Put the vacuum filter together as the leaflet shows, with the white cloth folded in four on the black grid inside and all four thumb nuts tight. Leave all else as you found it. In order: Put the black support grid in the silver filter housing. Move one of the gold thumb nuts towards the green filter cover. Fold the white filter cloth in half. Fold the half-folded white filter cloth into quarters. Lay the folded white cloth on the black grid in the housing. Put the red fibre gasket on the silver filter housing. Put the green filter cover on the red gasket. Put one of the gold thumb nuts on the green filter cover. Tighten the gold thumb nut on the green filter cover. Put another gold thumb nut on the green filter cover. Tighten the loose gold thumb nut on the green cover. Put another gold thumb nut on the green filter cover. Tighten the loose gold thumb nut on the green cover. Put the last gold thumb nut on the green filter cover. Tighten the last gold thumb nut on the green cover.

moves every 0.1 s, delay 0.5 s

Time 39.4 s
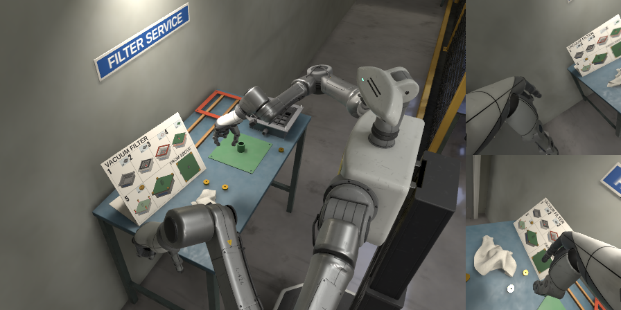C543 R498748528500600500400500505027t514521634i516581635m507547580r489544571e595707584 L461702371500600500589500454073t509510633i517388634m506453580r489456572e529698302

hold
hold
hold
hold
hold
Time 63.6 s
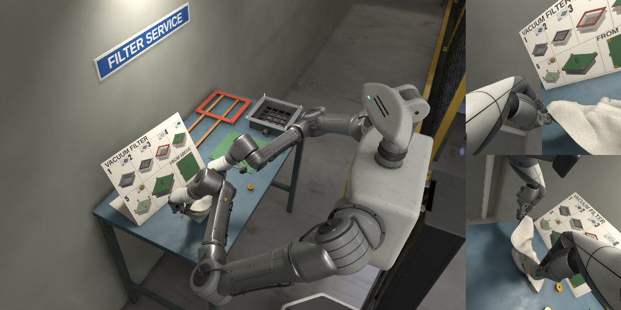C543 R487778505500600500400500504000t518546635i518559637m507548568r489547560e589733550 L456778472500600500598500478000t517459635i519444636m507452568r489453560e491741378

R478456514501509500500t504533484 L480457494500511500500t505466485
R478456515501509500500t504533484 L479457494500510500500t505466485
R478457514500509500500t504533484e475473495 L480457494500510500500t505466485
R480460513500509500500t504533484e477473495 L482460495500509500500t505466485
R486470510501507500500t504533484 L486470495500507500500t505466485
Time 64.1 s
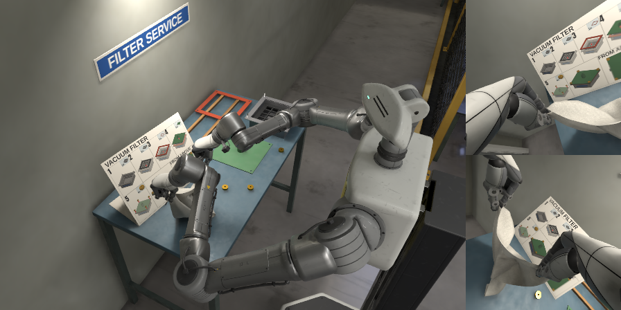C543 R476758513500600499402500519000t518546635i518559637m507548568r489547560e579724550 L446758469500600500593500463000t517459635i519444636m507452568r489453560e483730374

R492480506501504500500t504533484 L492480497501504500500t505466485
R497490502t504533484 L497490499501502500500t505466485
Rt504533484 Lt505466485
R501499500t504533484 Lt505466485
Rt504533484 Lt505466485
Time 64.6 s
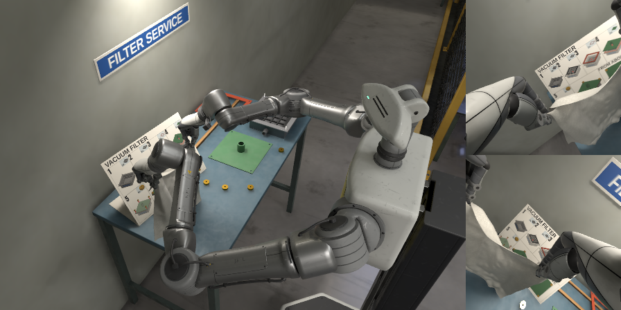C543 R464737520500600499406501534000t518545635i518559637m507548568r489547560e567711549 L435738467500600499585500447000t517459635i519444636m507452568r489453560e477716371

Rt504533484 Lt505466485
Rt504533484 L501499499t505466485
Rt504533484 L502499499t505466485
Rt504533484 Lt505466485
Rt504533484 Lt505466485
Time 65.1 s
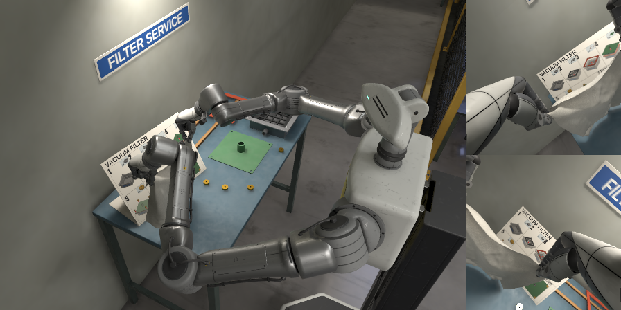C543 R462734521500600500407500536000t518545635i518559637m507548568r489547560e565708548 L434734466500600500583500445000t517459635i519444636m507452568r489453560e476713370

Rt504533484 Lt505466485
Rt504533484 Lt505466485
Rt504533484 Lt505466485
Rt504533484 Lt505466485
Rt504533484 Lt505466485
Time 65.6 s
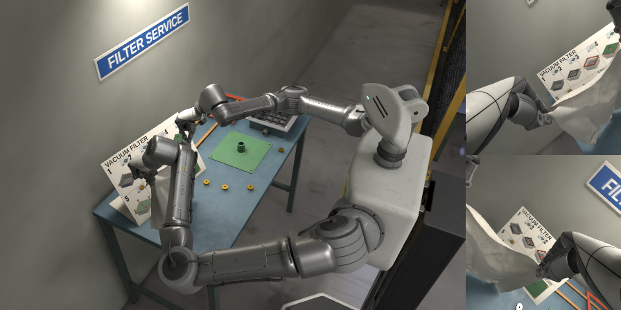C543 R462734521500600500407500536000t518545635i518559637m507548568r489547560e565708548 L434734466500600500583500445000t517459635i519444636m507452568r489453560e476713370

Rt504533484 Lt505466485
Rt504533484 Lt505466485
Rt504533484 Lt505466485
Rt504533484 Lt505466485
Rt504533484 Lt505466485
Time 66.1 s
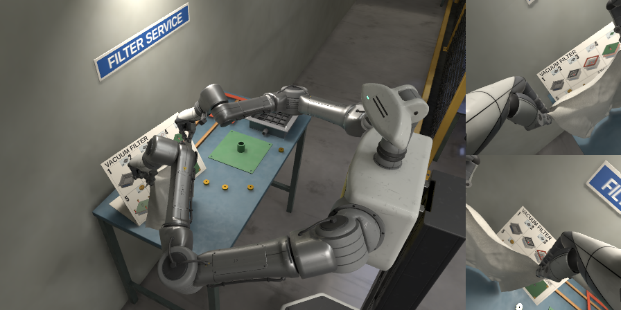C543 R462734521500600500407500536000t518545635i518559637m507548568r489547560e565708548 L434734466500600500583500445000t517459635i519444636m507452568r489453560e476713370

Rt504533484 Lt505466485
Rt504533484 Lt505466485
Rt504533484 Lt505466485
Rt504533484 Lt505466485
Rt504533484 Lt505466485
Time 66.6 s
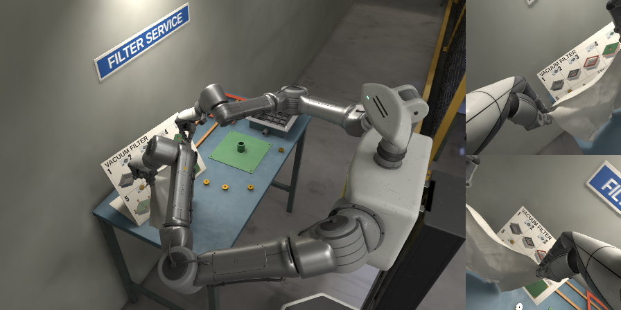C543 R462734521500600500407500536000t518545635i518559637m507548568r489547560e565708548 L434734466500600500583500445000t517459635i519444636m507452568r489453560e476713370

R502500499t504533484 L502500500t505466485
R505504498t504533484 L505504498t505466485
R509509496t504533484 L510510495t505466485
R516518492t504533484 L516518491t505466485e504511489
R522526488t504533484 L522525489t505466485
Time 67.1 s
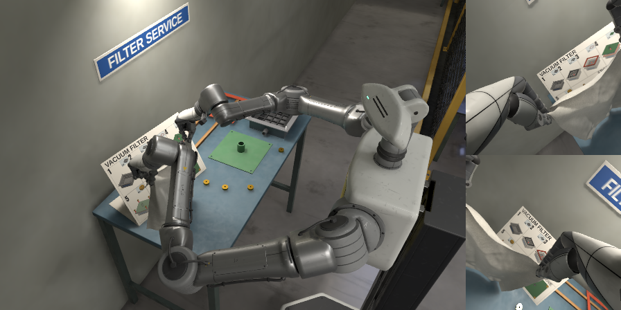C543 R462734521500600500407500536000t518545635i518559637m507548568r489547560e565708548 L434734466500600500583500445000t517459635i519444636m507452568r489453560e476713370

R526531486500500501500t504533484 L526531487500500501500t505466485
R528533486501500502500t504533484 L527533486501500502500t505466485
R529536486501500503500t504533484 L528536485501500502500t505466485
R530538485501500503500t504533484 L530538484502500503500t505466485
R530539484501500504500t504533484 L531539484502500503500t505466485
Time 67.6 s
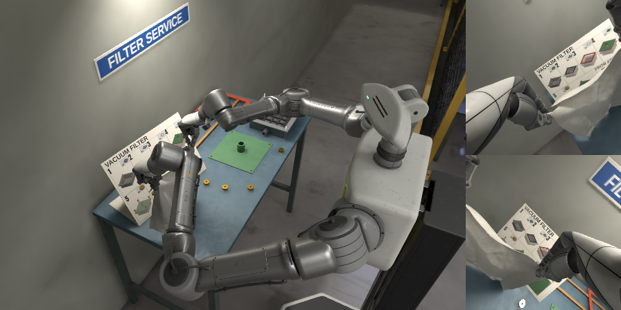C543 R468741518500600500407500536000t518545635i518559637m507548568r489547560e569713549 L439741463500600500583500445000t517459635i519444636m507452568r489453560e478718365

R531539484502500504500t504533484e526528497 L531539484502500503500t505466485
R531538484502500505500t504533484e528527496 L531538484503500504500t505466485
R531538483502500506500t504533484e530529494 L532538484504501505500t505466485
R532539483502500506500t504533484 L532538483504501506500t505466485
R532539483503500507500t504533484 L532539483504500507500t505466485e531527476
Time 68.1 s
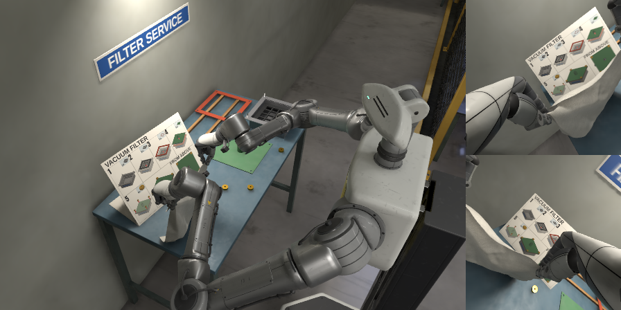C543 R481758512495600502407495536000t518545635i518559637m507548568r489547560e579725550 L452758457495600503583505445000t517459635i519444636m507452568r489453560e484729357

R532538483503500507500t504533484 L532538483504500507500t505466485
R532537483503500507500t504533484 L532538483504500507500t505466485
R531536484503500508500t504533484e535524486 L531536483505500506500t505466485
R530534485503500508500t504533484 L529534484505500506500t505466485
R529532486503500507500t504533484 L528532485505500507500t505466485
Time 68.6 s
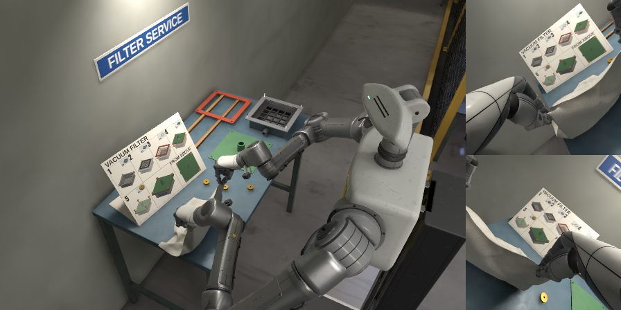C543 R496778504485599506408484536000t518545635i518559637m507548568r489547560e594741547 L467778449487599509582516445000t517459635i519444636m507452568r489453560e497745344

R528531486503500507500t504533484 L528531486504500507500t505466485e535515483
R528530486503500507500t504533484 L528530486504500507500t504466485e533512484
R527528486502500507500t504533484 L525528486504500506500t504466485e532510485
R521522489502500506500t504533484 L521523489504500505500t504466485e527508488
R514515493501500504500t504533484 L514515492503500503500t504466485
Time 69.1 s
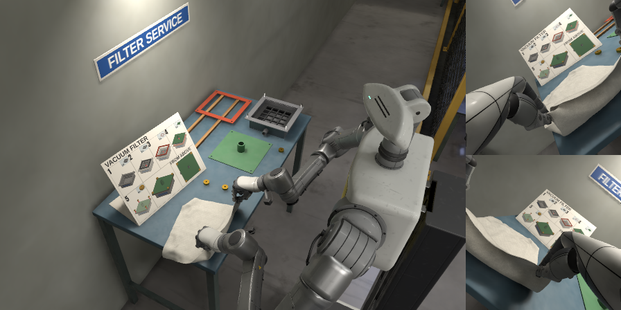C543 R512797495471595512412469535000t518545635i518559637m507548568r489547560e616756538 L484797440474595517579531448000t517459635i519445636m507452568r489453560e520759330

R506507497t504533484 L507507496t504466485
R502502499t504533484 Lt504466485
R501500500500500500500t504533484 Lt504466485
Rt504533484 Lt504466485
Rt504533484 L501499500t504466485
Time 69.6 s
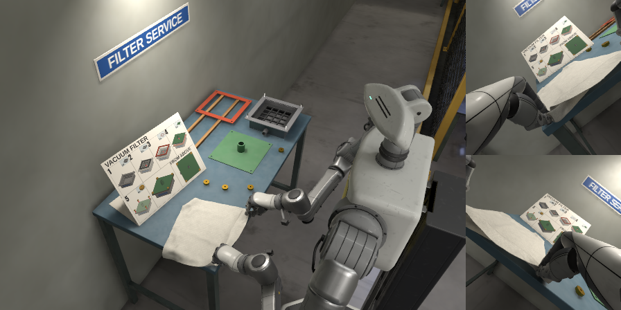C543 R523809489461591515415458533000t518545635i518559637m507548568r489547560e629763532 L495810435465591523576542450000t517459635i519445636m507452568r489453560e535764323

Rt504533484 Lt504466485
Rt504533484 Lt504466485
R501499501t504533484 L500499500t504466485
Rt504533484 Lt504466485
Rt504533484 L500499500500500501500t504466485
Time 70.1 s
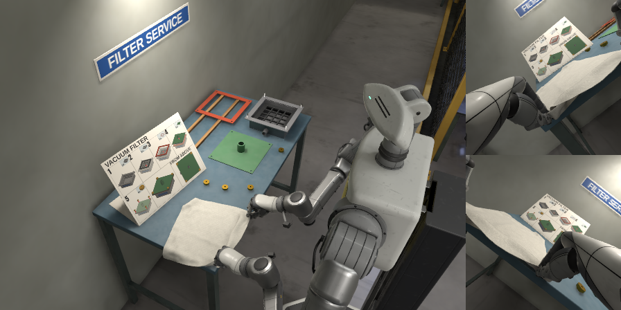C543 R524810489461591515416458533000t518545635i518559637m507548568r489547560e630763531 L495810434465591523576542450000t517459635i519445636m507452568r489453560e535764323

Rt504533484 L501499500t504466485
Rt504533484 Lt504466485
Rt504533485 Lt504466485i506532483
Rt503525489i505472488m500500502r500499501 Lt503473489i504525488m500500502r500501502
Rt500506496i501494497m500499506r500497506 Lt501491495i500502498m500501506r500501505
Rt498489499i499508499m500497509r500498507 Lt499507498i498488499m500502509r501504508
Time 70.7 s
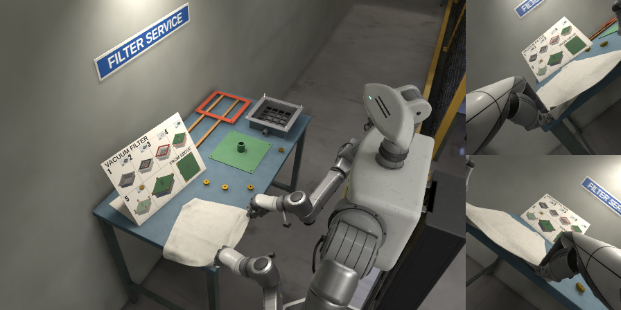C543 R524810490461591515416458533000t518545635i518559637m507548568r489547560e630763531 L495810434465591523576542450000t517459635i519445636m507452568r489453560e535764323

Rt498486499i499513499m500499509r500499506 Lt499511499i498484500m500500507r501502508
Rt497484500i498513499r500499506 Lt498513500i498485500m500500506r500501506
Rt499492500i499506500r500499504 Lt499506500i499493500m500500502
Rt500498500m500500501 Lt500501500i500499500m500500502
Rt500501500m500500501 Li500501500
R501496500i500499500 L501495500i500499500
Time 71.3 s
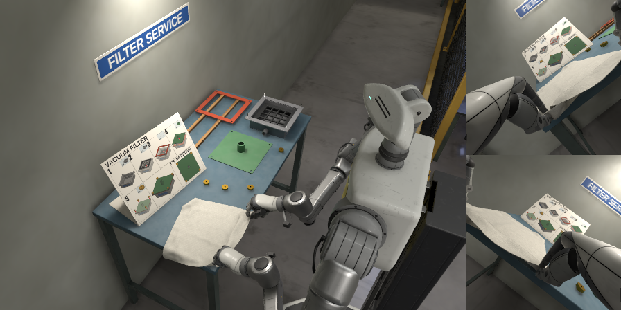C543 R524810490461591515416458533002t516537634i517565635m507546577r489544567e630763531 L495810435465591523576542450004t516464634i517435635m507453577r490457568e536764323

R501490500 L501490500t500494499i500504499m500500499r500500499
R500481500e496495506 L500480500t501489498i501509498m500500497r500500497
R498472501t500499500i500501500e493493509 L498472500t500503501i500499501m500500501r500500501
R490470508499501496500e484491512 L488470503498499496500r500500501
R480473516496502491500e474489514 L475474507495498491500t499507501i499495501
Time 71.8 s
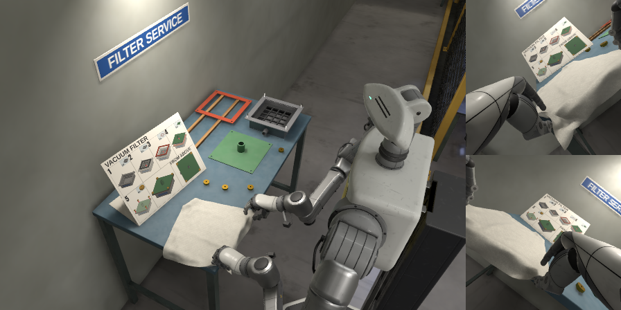C543 R524810490461591515416458533013t515530634i516571635m507547580r489543571e630762532 L495810435465591523576542450013t515470634i516428635m507453580r489457571e535764323

R468479525494504486500t500497500i500503500e462484517 L461479512492496487500t499505500i499496500
R460483532492505483500t500499500i500501500e453479519 L451483515490496484500t500499500i500501500
R458485534492505482500t500496500i500504500e449475519 L448485516489496483500t500502500i500498500
R460486533492504482500t500499500i500501500e450473516 L450486515489495483500t500501500i500500499
R469488526494503486500t499496500i499504500e460476511 L462487511492496487500t500504500i500496500
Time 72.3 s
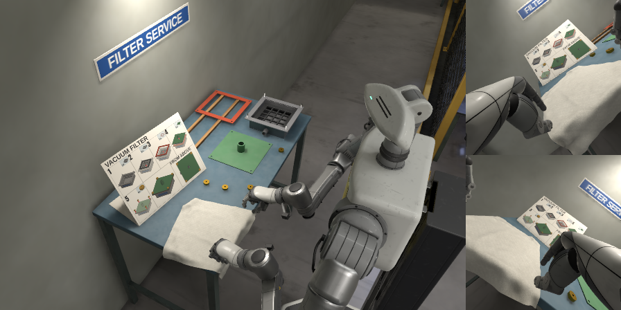C543 R521799492464592514415461535014t515529634i517572635m507547580r489543571e627760535 L492799435468592522577539450013t515470634i517428636m507453580r489457571e532762323

R479490517496503490500i499504500 L475489508495497491500t499505500i500494500
R491494508498502495500i500503500 L488494503497499495500
hold
R501499501t500499500
hold
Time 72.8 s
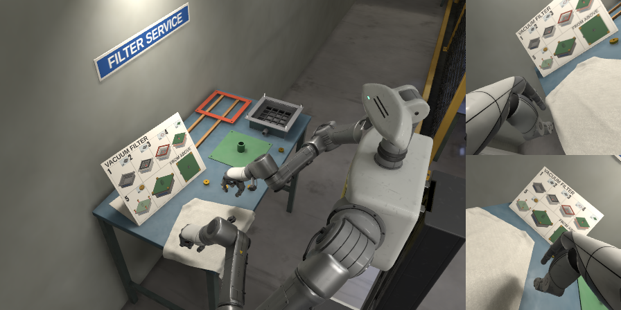C543 R502792507493600503411493544018t515526634i517575635m507547580r489543571e605749544 L468792442494600504588507453016t515473634i516427635m507453581r489457571e507753338

hold
hold
hold
R500500499 L500500499
hold
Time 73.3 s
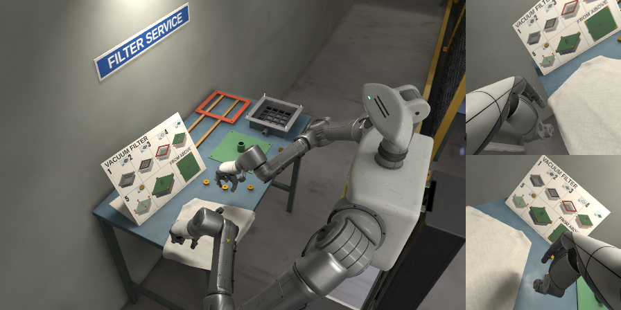C543 R499790511500600500411500546023t514523634i517578636m507547580r489543571e597745545 L464790443500600500588499453024t514477634i517421635m507453581r489457571e500748344

hold
R501499500
hold
R500500499500499500500 L502500500500499500500
R498504497500497500500 L506504499500497500500
R495510494500494500500 L511510497500494500500
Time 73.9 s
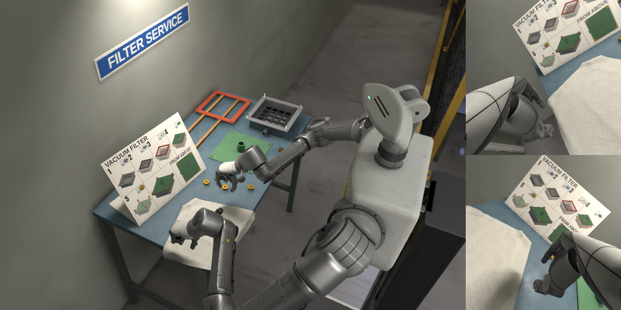C543 R498791511500600500411500546023t514523634i517578636m507547580r489543571e597745545 L463791443500600500589500453024t514477634i517421635m507453581r489457571e501748344

R491518491500491500500 L518519495500491500500
R488524489500488500500 L522525494500488501500
R488527488500487500500 L523528494500487501500e521521505
R490526490500489501500 L519526495500489500500
R495522494 L512522497
R499519497e499505494 L505519498
R501517499 L502516499
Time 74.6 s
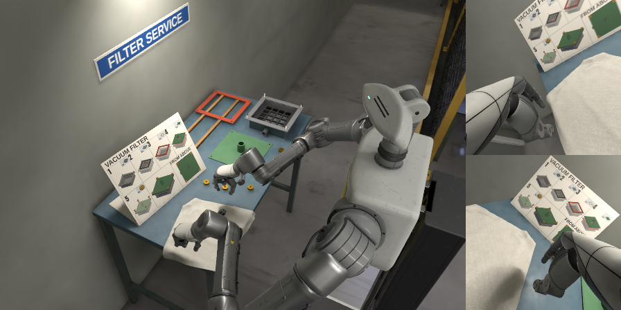C543 R495797508501600500407500537023t514523634i517578636m507547580r489543571e595746543 L468796442501600500593500463024t514477634i517421635m507453581r489457571e507755345

R501514499 L501514499
R501510500 L501510500
R501505500 L501506500
R501502500
R501500499 L501500499
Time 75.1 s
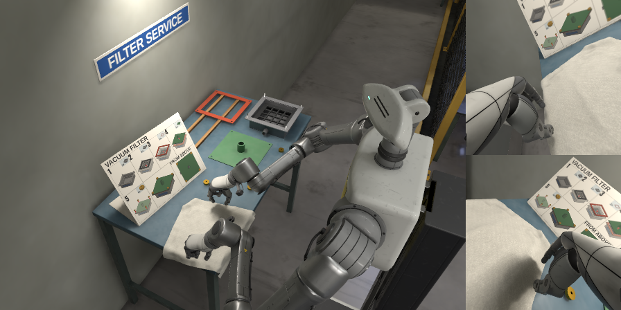C543 R491808505500600500403500526023t514523634i517578636m507547580r489543571e594749540 L474809440500600500597500474024t514477634i517421635m507453581r489457571e513761346

hold
Li500501500
hold
Ri499501500
hold
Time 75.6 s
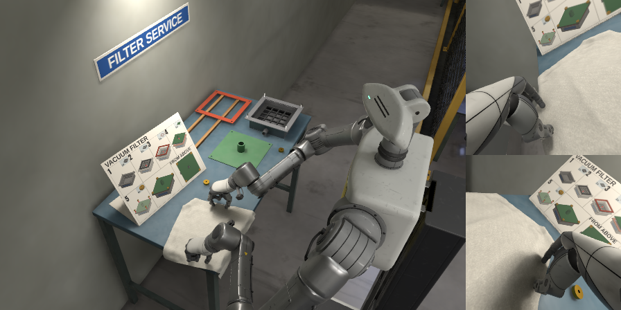C543 R491812505500600500403500526023t514523634i517578635m507547580r489543571e594750539 L474812440500600500597500474024t514477634i516421635m507453581r489457571e515761346

R501501500 Li499500500
Rt500502500i500498500 L501501500t500498500i499502500
R501502500t501505500i500495500 Lt501495500i500505500
Lt501495500
Ri500495500 L500501499t501495500i501505500
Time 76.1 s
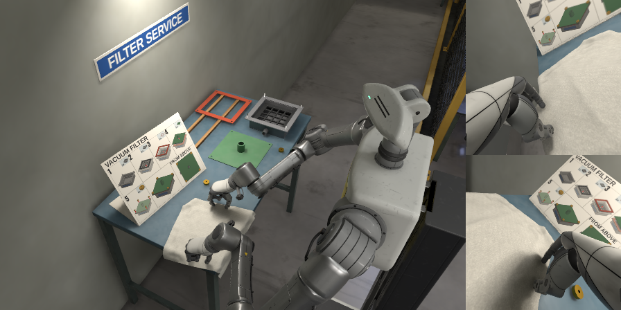C543 R491812505500600500403500526023t514523634i516579635m507547580r489543571e594750539 L474812440500600500597500474024t514477634i516421635m507453581r489457571e515761346

Rt500504500i500494500 Lt501496500i500505500
Ri500494500 Lt501496500i500505500
Rt501504500i501493500 Lt501496500i500505500
Rt501504500i501493500 Lt500496500i500505500
Rt501504500i501493499 Lt500496500i500505500
Rt501504500i501492499 Lt501496500i501506500
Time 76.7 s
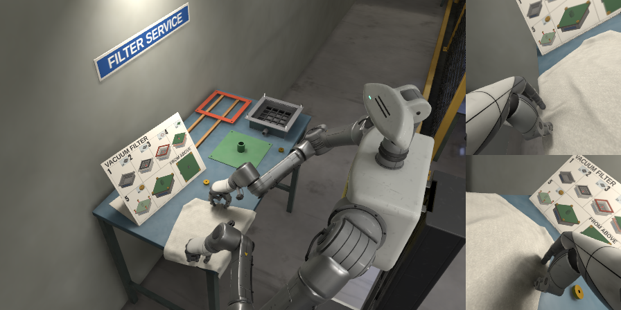C543 R491812505500600500403500526018t515527634i516575636m507547580r489543571e594750539 L474812440500600500597500474016t515472634i517426635m507453581r489457571e515761346

Rt501504500i501493499 Lt501496500i501506500
R501501500 Lt501496500i501506500
Rt501504500i500496500 Lt501496500i501506500
R500502500t501504500 Lt501496500i501506500
Rt500504500i500496500 Lt501496500i501506500
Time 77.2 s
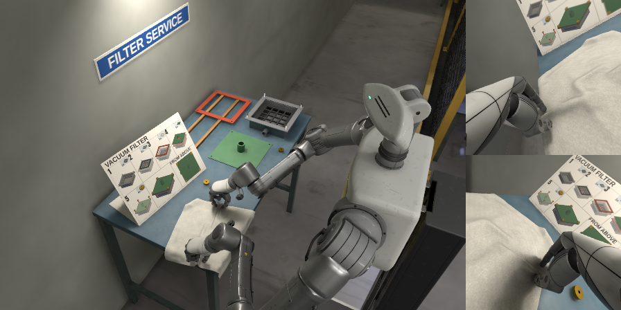C543 R491812505499600500403499526008t515532634i517566636m507547580r489543571e594750539 L474812440500600500597500474007t516466634i516432636m507453581r489457571e515761346

Rt501505500i501496500 Lt501496500i501506499
Rt501505500i501495500 L501501500t501496500i501507498
Rt501505500i501495499 Lt501495500
Rt501505500i501494498 Lt501494500i500502500
Rt501508498i501492498 Lt501491497i501510497m500500499
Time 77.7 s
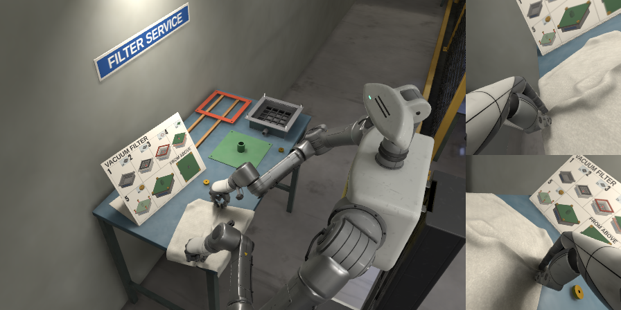C543 R491812505500600500403500526000t516537634i518559636m507547580r489543571e594750539 L474812440500600500597500474000t517459634i518441636m507453581r489457571e515761346

Rt502521493i503480492m500500497r500500497 Lt502479492i503523491m500500497r500500497
Rt504531487i506470485 Lt504468485i506533484m500500496
Rt504533485i506467482m500500496r500500497 Lt504467485i506533483r500500497
Rt504532485m500500497r500500497 Lt504467485m500500497r500500497
Rt504532485i506468483m500500497r500500497 Lt504466484m500500497r500500497
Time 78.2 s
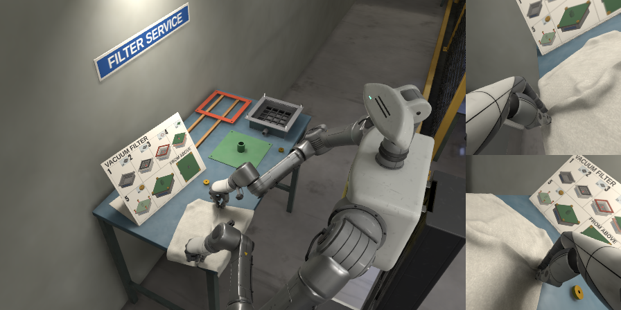C543 R491812505500600500403500526000t517540635i518556636m507547580r489543571e594750539 L474812440500600500597500474000t517458636i518442636m507453580r489457571e514761346

Rt504532485m500500497r500500497 Lt504467484m500500497r500499497
Rt504532486m500500497r500501497 Lt504467485m500500497r500499497
Rt504532486m500500497r500501497 L501501499t504467485m500500497r500499497
Rt504532486m500500497r500501497 Lt504467485m500500497r500499497
Rt504532486m500500497 Lt504467485m500500497
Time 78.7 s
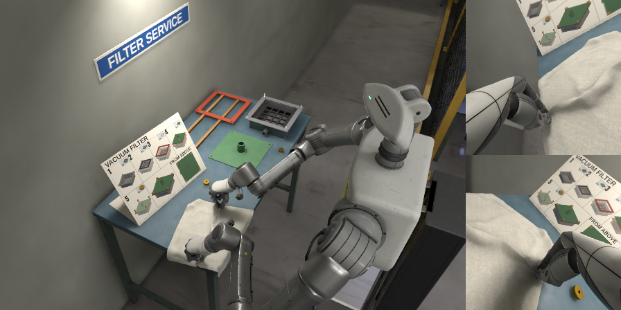C543 R491812505500600500403500526000t517541635i518555636m507547575r489543567e594750539 L474812440500600500597500474000t517458635i518443636m507453576r489457566e514761346

Rt504532486m500501497r500501498 Lt504467485m500499497r500499498
R501499500t504532486 L501498499t504467485r500499499
R501494500t504532486m500501499r500502499 L501493499t504467485
R501485500t504532486 L500484500t504467485r500499500
R501475500t504532486 L500474501t504467485
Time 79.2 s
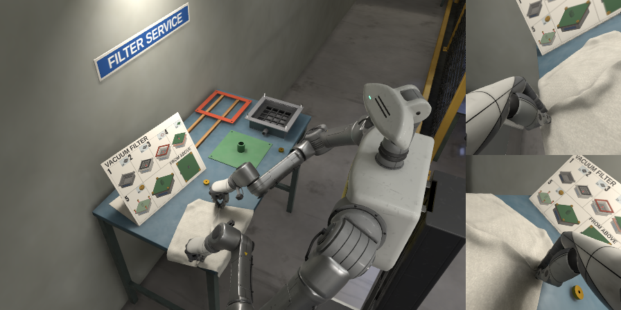C543 R491812505500600500403500526000t517541635i518555636m507547570r489545562e594750539 L474812440500600500597500474000t517457635i518443636m507453571r489455562e514761346

R500469501t504532486 L497469502t504467485
R497467503500501500500t504532486 L494468505t504467485
R494466506500503500500t504532486e489483510 L488467510500503500500t504467485e479486510
R493465508500505499500t504532486 L483465513500506500500t504467485
R492465509500507499500t504532486 L478464515500507500500t504467485
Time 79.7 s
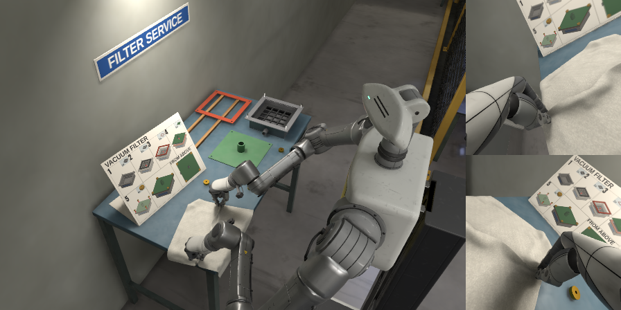C543 R491809505500600500403500526000t517541635i518555636m507548568r489547560e594749540 L474808440500600500597500474000t517457635i518443636m507452568r489453560e514761345

R492465510500507500500t504532486 L477464516500507500500t504467485
R492464510500507500500t504532486 L477464516500507500500t504468485
R491464511500507500500t504532486 L478464516500507500500t504468485
R491465510500506500500t504532486 L478464516500506501500t504468485e477476515
R491465510500506500500t504532486 L478465516500506501500t504468485
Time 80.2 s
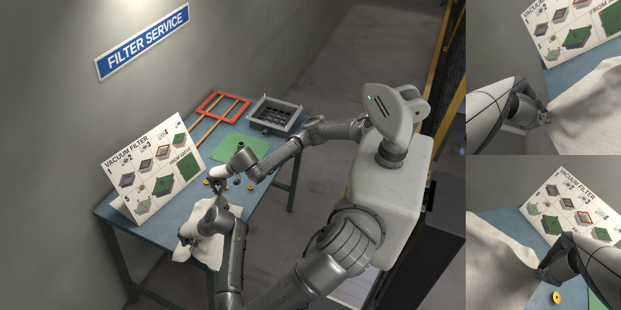C543 R488790508500600500405500532000t517541635i518555636m507548568r489547560e590741545 L467790445500600500595500468000t517457635i518443636m507452568r489453560e504754350

R493471508500505499500t504532486e486484503 L482472513500505500500t504468485
R496480505501504499500t504532486e489488502 L488480508501504500500t504467485
R498489502501502500500t504532486e493493501 L494489504t504468485
R500495500t504532485 Lt504468485
Rt504532485 L501498500t504468485
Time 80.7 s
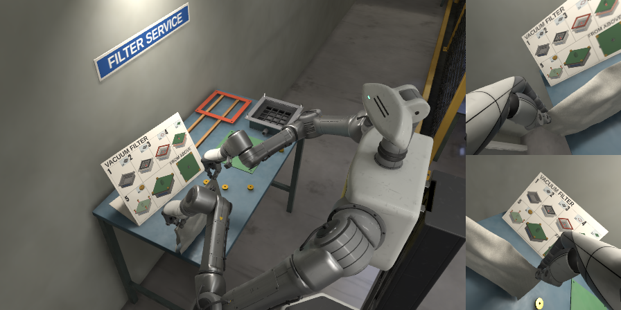C543 R484774513500600500409500542000t517541635i518555636m507548568r489547560e585736547 L456774453500600500591500458000t517457635i518443636m507452568r489453560e494745356

Rt504532486 Lt504468485
Rt504532486 L501499499t504468485
Rt504532486 Lt504468485
Rt504532486 Lt504468485
Rt504532486 Lt504468485
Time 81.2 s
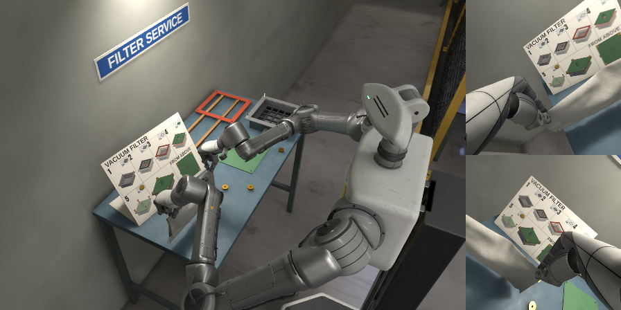C543 R482767515500600500411500546000t517541635i518555636m507548568r489547560e581731548 L451767456500600500589500454000t517457635i518443636m507452568r489453560e489739359

Rt504532485 L502499499t504468485
Rt504532485 Lt504468485
Rt504532486 L501499499t504468485
Rt504532486 Lt504468485
Rt504532486 Lt504468485
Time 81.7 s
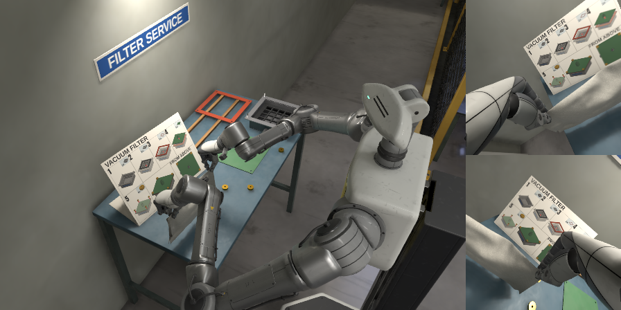C543 R482767515500600500411500546000t517541635i518555636m507548568r489547560e581731548 L451767456500600500589500454000t517457635i518443636m507452568r489453560e489739359

Rt504532486 Lt504468485
Rt504532486 Lt504468485
Rt504532485 Lt504468485
Rt504532485 Lt504468485
Rt504532486 Lt504468485
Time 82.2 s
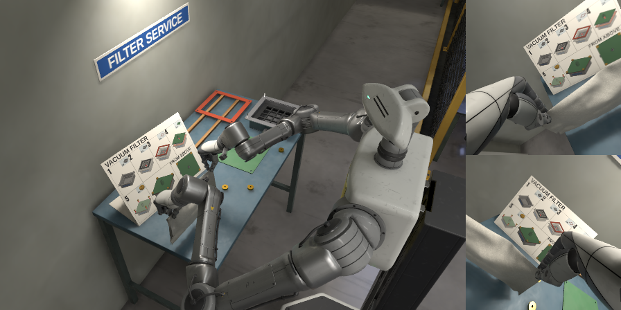C543 R482767515500600500411500546000t517541635i518555636m507548568r489547560e581731548 L451767456500600500589500454000t517457635i518443636m507452568r489453560e489739359

Rt504532486 Lt504468485
Rt504532486 Lt504468485
R502500499t504532486 L502500499t504468485
R505504498t504532485 L505504497t504468485
R509510496501500501500t504532485 L509510495500500501500t504468485
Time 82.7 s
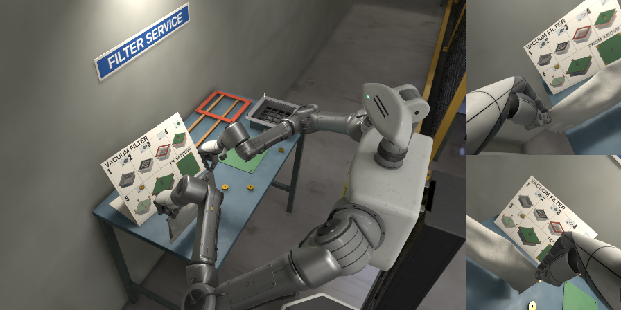C543 R482767515500600500411500546000t517541635i518555636m507548568r489547560e581731548 L451767456500600500589500454000t517457635i518443636m507452568r489453560e489739359

R515519492501500503500t504532486 L515519492501500503500t504468485
R521527489502500504500t504532486 L520526490502500504500t504468485
R524531488502500504500t504532486 L524531488502500504500t504468485
R524532487502500505500t504532486 L524532487503500505500t504468485
R523532487504500507500t504532485e525523492 L524533487504500507500t504468485e524521480
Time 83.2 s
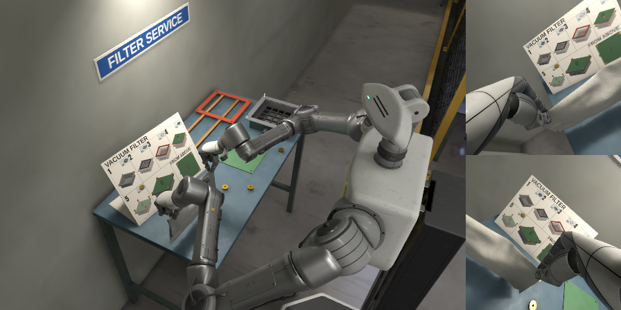C543 R483769515500600501411499546000t517541635i518555636m507548568r489547560e582732548 L453769455500600500589500454000t517457635i518443636m507452568r489453560e491740358

R523532488505500509500t504532485e527523491 L523532487505500509500t504468485
R523531488505500510500t504532486e529524489 L523531488505500510500t504468485
R524531487505500510500t504532486e531524487 L524531488505500510500t504468485
R524529488505500510500t504532486e529522486 L524529489505500510500t504468485
R523527489505500510500t504532485e528520486 L522527488505500510500t504468485
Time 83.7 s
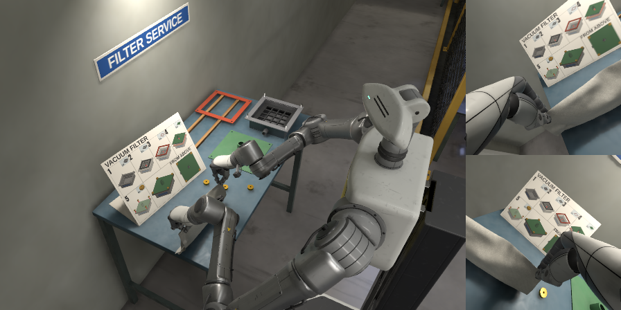C543 R493783510492600504412492546000t517541635i518555636m507548568r489547560e592741545 L462782450492600504588509454000t517457635i518443636m507452568r489453560e499749351

R521524489505500510500t504532485e526518487 L521524489505500509500t504468485
R520522490505501509500t504532485e524515487 L520523489505500509500t504468485
R519521490504500509500t504532485 L520522490505500509500t504468485
R519520490504500509500t504532485 L519520490505500509500t504468485
R516516492503500507500t504532485 L515515492504500507500t504468485
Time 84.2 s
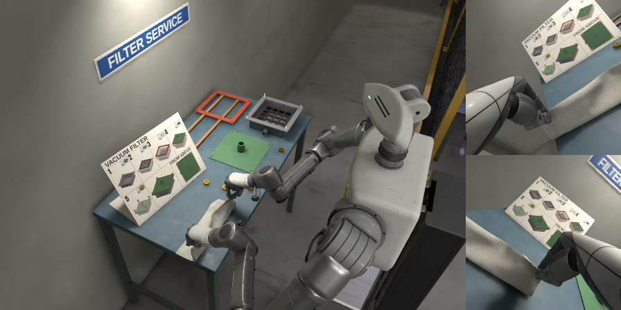C543 R505799503474596514415471544000t517541635i518555636m507548568r489547560e610755539 L474799444474596513585529456000t517457635i518443636m507452568r489453560e517761338

R511511495502500505500t504532485 L511511494503501504500t504468485
R505505498t504532485 L505506497t504468485
Rt504532485 L501502499501500501500t504468485
Rt504532485 Lt504468485
Rt504532485 Lt504468485
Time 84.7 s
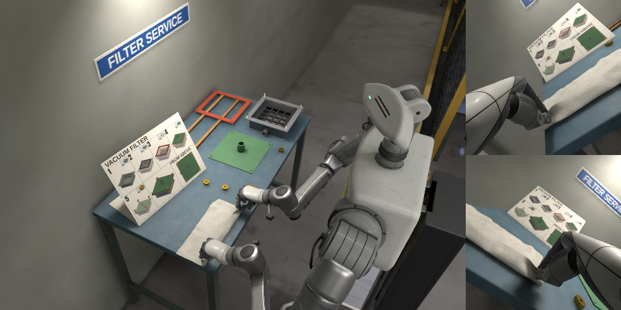C543 R513809499460589521421455541000t517541635i518555636m507548568r489547560e621762532 L483809440460589520579545459000t517457635i518443636m507452568r489453560e532766332

Rt504532485 Lt504468485
Rt504532485 Lt504468485
Rt504532485 Lt504468485
R501499499t504532485 Lt504468485
Rt504532485 Lt504468485
